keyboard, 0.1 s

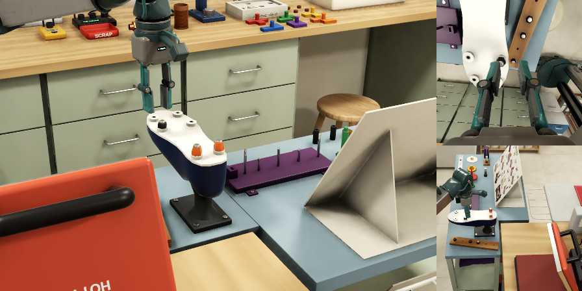R -110 455 1115, 2 100 -2, -81 0 -58, 26. Base. Camera 667, 0 44 90, 100 -1 0

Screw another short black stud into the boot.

> a4 f8 s14 q12
